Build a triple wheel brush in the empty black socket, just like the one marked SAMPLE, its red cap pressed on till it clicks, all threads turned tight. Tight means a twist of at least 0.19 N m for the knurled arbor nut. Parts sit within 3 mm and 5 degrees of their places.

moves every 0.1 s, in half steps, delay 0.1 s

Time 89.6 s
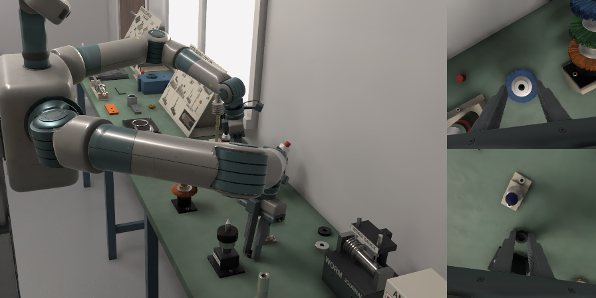C525 R526714552487598488568500427023e510616485 L522705667518598501504500400056e441618713

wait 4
R497498502
hold
hold
R490480513e505484516
R482462526e506474521
R471434544
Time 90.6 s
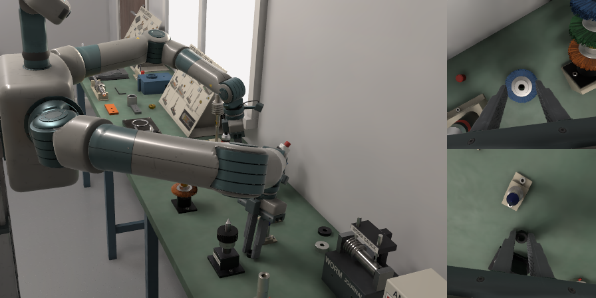C525 R526713553487598489568500427023e511613486 L522705667518598501504500400056e441618713

R462418556
R453406568
R448404571
R442404573
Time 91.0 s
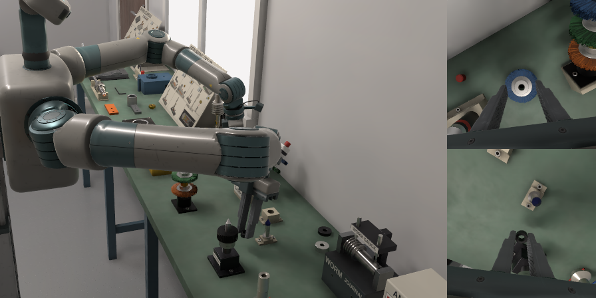C525 R519698564488599488568500427023e512606492 L521705667518598501504500400056e441618713

R439406576e507444562
R435410576
R433414578
R432418579
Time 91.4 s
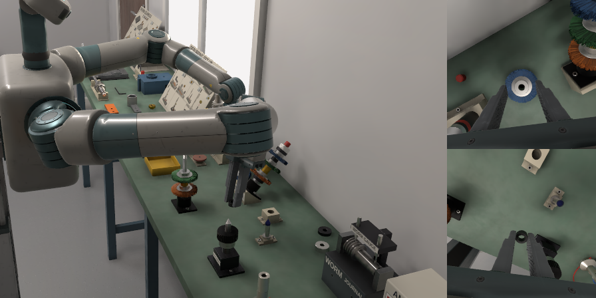C525 R510684576488599488568500427023e513596503 L522705667518598501504500400056e441618713

R428422581
R424430582e496452588
R421436584e492452593
R416444588e489454598
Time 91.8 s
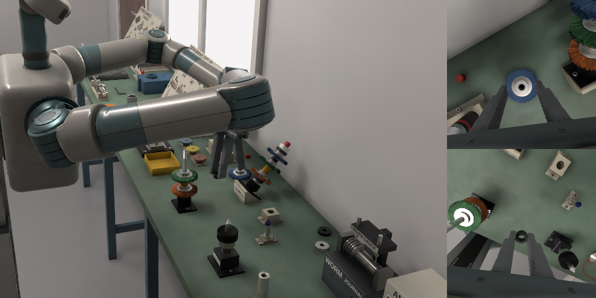C525 R498671590488599488568500427023e512587517 L522705667518598501504500400056e441618713

R413454588
R415470584
R419482576
R436492561
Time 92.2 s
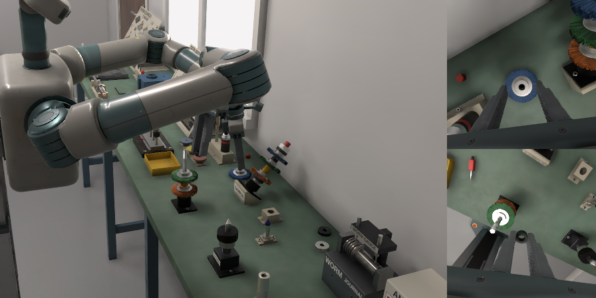C525 R484664605488598488568500427023e510581534 L521705667518598501504500400056e441618713

R451498544
R471502524
hold
hold
